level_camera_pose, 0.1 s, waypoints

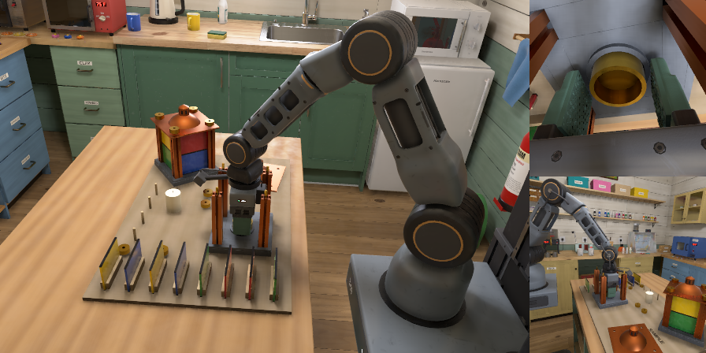R -20 596 790, 0 100 0, 5 0 100, 56. Base. Camera 649, 3 52 86, 100 -5 0
R495649448500600500505500600056 B500500500

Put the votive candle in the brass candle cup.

R495632448499600500505500600056
